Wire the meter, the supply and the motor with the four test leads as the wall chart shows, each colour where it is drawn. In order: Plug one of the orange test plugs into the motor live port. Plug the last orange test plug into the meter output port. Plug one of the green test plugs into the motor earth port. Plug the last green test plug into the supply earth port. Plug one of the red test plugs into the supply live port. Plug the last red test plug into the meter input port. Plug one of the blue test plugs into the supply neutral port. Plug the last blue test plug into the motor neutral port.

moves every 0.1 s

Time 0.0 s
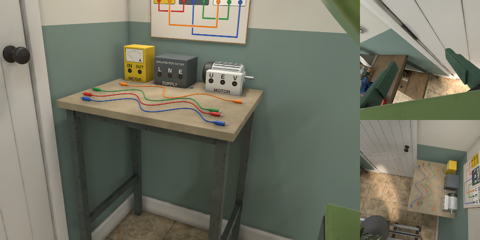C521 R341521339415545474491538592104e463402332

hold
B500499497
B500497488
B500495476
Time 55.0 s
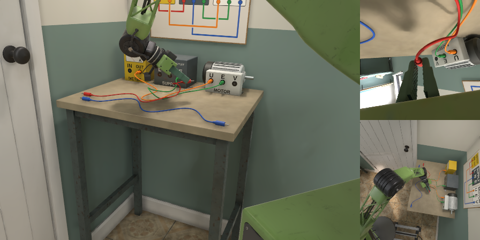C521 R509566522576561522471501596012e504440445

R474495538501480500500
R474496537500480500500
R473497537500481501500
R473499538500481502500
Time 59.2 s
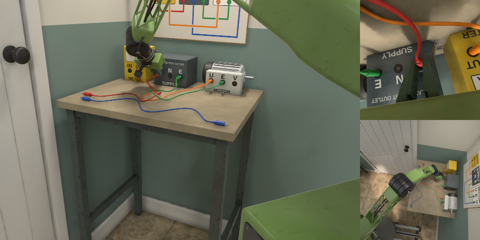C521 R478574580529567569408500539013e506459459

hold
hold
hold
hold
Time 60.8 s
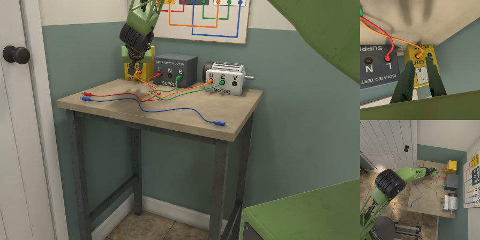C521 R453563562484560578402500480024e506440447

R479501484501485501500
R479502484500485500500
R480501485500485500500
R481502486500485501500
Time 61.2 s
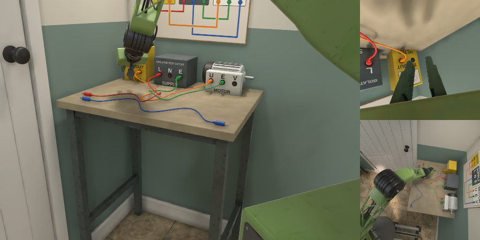C521 R444564555467560573409500459024e506439445

R481502485500486501500
R481503485500486500500
R481504485500485500500
R481505485500485501500
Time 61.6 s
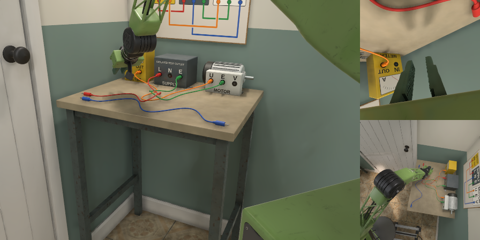C521 R436565549452560565420500441024e506439446

R481505484500485501500
R480505482500484500500
R479506482499484499500
R478507481499483499500
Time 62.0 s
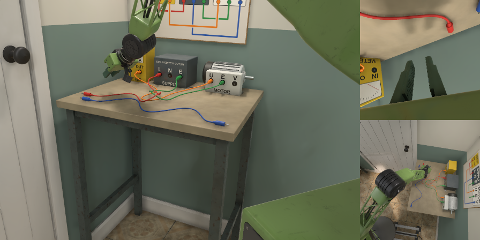C521 R426568541439560552435500424024e506441447

R478508480499482500500
R478508480499482500500
R480509482499483499500
R485507486500487499500
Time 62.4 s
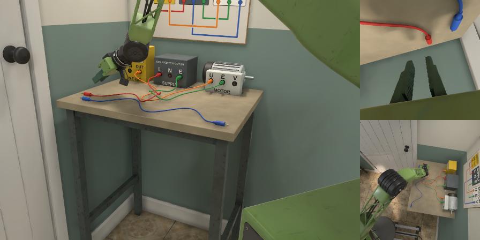C521 R417572534429562534456500410024e504444449

R491503491500492500500
R496501495
R499501499
hold
hold
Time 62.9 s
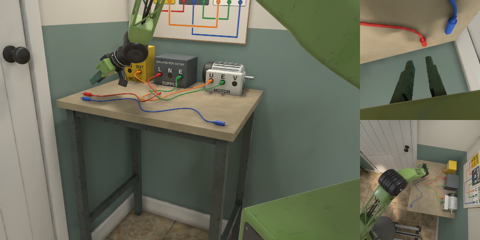C521 R416572532428562531460500408024e503446449

R493506499499499498500
R486514498499498496500
R482522497499498496500
R485523497498499496500
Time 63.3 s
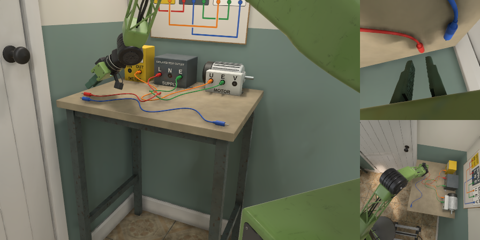C521 R410578531430565528463500407024e499450450

R491520499
R496516499
R499508500
hold
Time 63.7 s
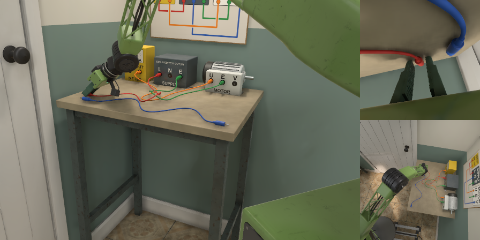C521 R408584531431567527463500407024e496456451

hold
R500500500500500500476
hold
hold
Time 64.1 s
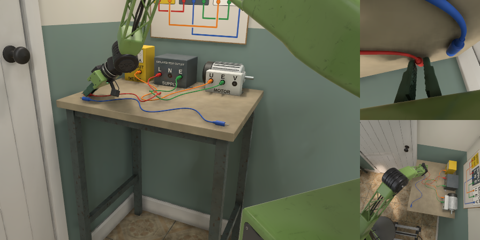C521 R408584531431567528463500407013e496456451

hold
hold
hold
hold
hold
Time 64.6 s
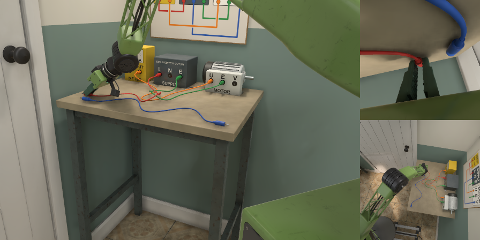C521 R408584531431567528463500407012e496456451

R501491500
R501481502500501500500
R504475510501507501500
R507477518501514502500
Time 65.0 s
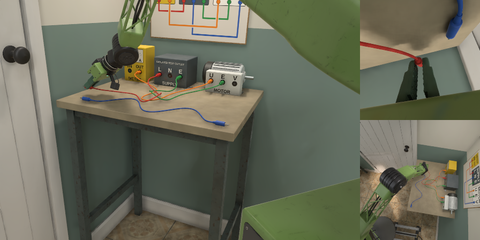C521 R409577534432566533456500410012e498451449

R509482522501516502500
R509486523502516502500
R508490521502516502500
R508492518501514501500
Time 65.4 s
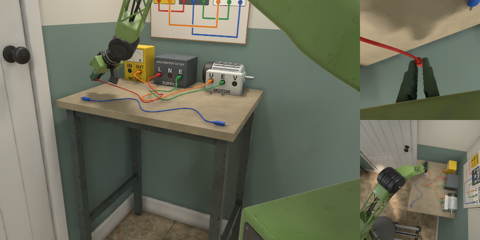C521 R413571543440563549436500423012e498448447

R507493517501513501500
R507494516501512501500
R506495513501511500500
R506495513501510500500
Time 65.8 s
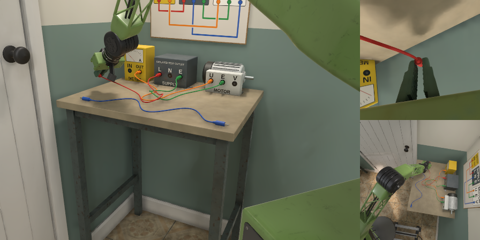C521 R416568549449562559424500435012e497447446

R505496513501509501500
R506496513501509501500
R506497512501509500500
R506497511500509500500
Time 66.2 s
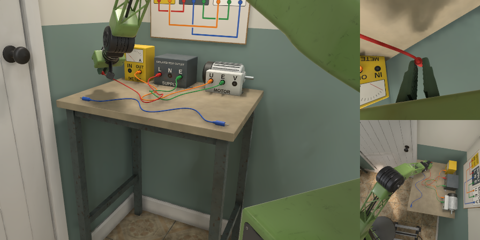C521 R419567554457561566416500445012e496448446

R505497511500509500500
R505496511500509500500
R506497511500509500500
R506498512501510500500
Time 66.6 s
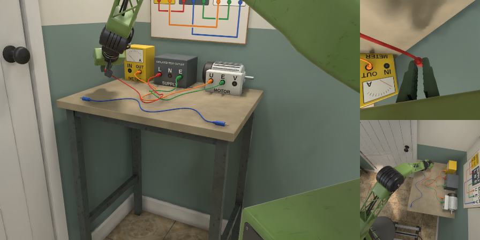C521 R422566559466561571410500457012e495449446

R506498512501510500500
R506498512500510500500
R507498513499511500500
R507498515500512499500
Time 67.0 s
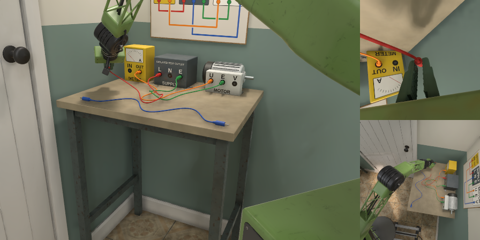C521 R425565565477561576404500472012e493452446

R509498516500513499500
R510498519499515500500
R511498521499517500500
R512500522499519500500
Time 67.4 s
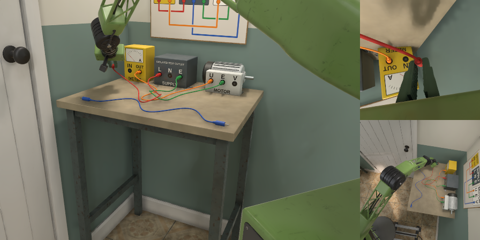C521 R429564573495563578400500494012e491457448

R512500522499520500500
R512500523498519500500
R512501522498519500500
R512502521498518500500
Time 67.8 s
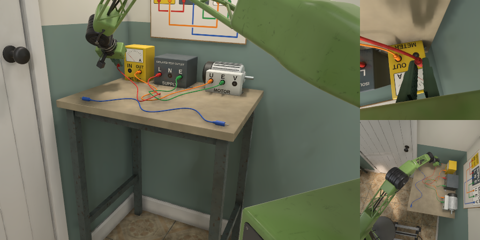C521 R435564583517565574403500523012e488470453

R511502519498517500500
R509502515499513500500
R505502510499508500500
R502500505500504500500
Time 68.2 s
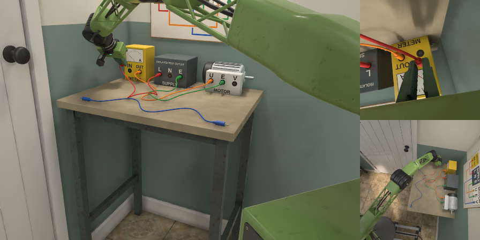C521 R438565588529567568408500539012e486483458

hold
hold
hold
R500508500
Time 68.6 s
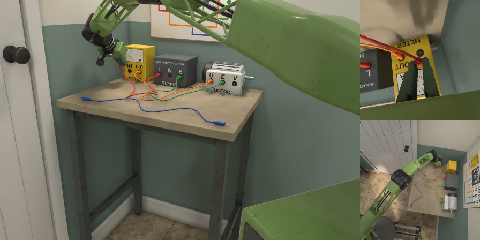C521 R439565588529567568408500539012e486484458

R500516501
R501522504500501500500
R503520507
R503512508
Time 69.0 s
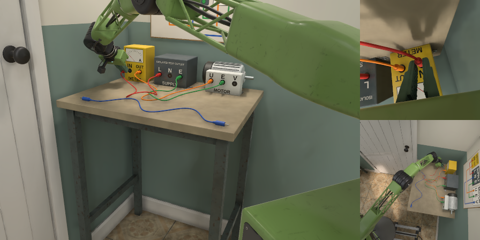C521 R439573590530567568409500540012e485490460

R503504507
R503501507
R503500507
R503500507
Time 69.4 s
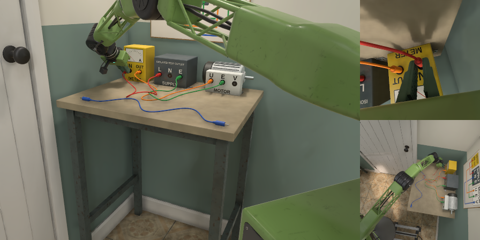C521 R440574593530567568408500540012e486494462

R503499508
R504500510
R504500510
R504500510
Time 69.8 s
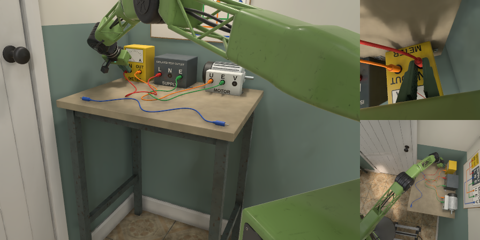C521 R441574595530568567409500541012e487496463

R504500512
hold
hold
R500500503
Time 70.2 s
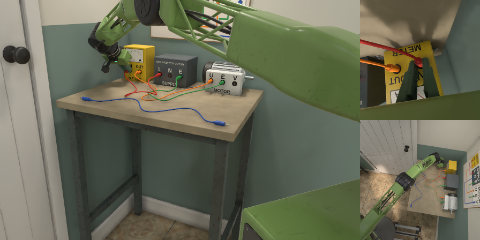C521 R442574596530568567409500541012e487498463

R499500498
R499500498
hold
hold
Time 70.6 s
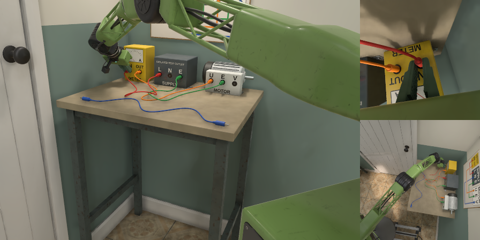C521 R442574596529567568408500540012e487496463

R501500500500500500512
hold
hold
hold
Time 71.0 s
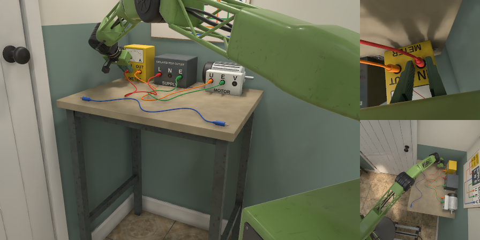C521 R442574596529567568408500540024e487496463

hold
hold
R499492497
R497483493
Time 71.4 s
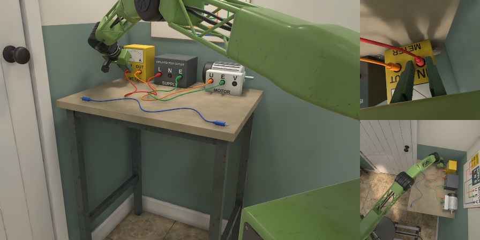C521 R441572595529567568408500540024e487495463

R495478485501494499500
R493482477502488499500
R493485471503485500500
R492492470503483500500
